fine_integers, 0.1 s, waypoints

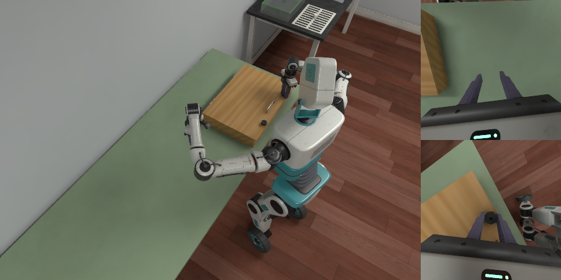R 418 -339 111, 0 0 -100, -93 37 0, 34. L 441 375 212, 0 -1 -100, -40 91 0, 52. Base. Camera -372 956 1621, 44 -37 -81, -64 -77 0
41768,-33906,11081,17609,-26006,45,3410,44068,37519,21172,6476,-30736,80,5217,0,0,0

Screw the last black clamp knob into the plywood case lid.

41849,-33860,10991,17653,-25978,42,4610,44098,37518,21150,6385,-30742,13,5217,0,5,1
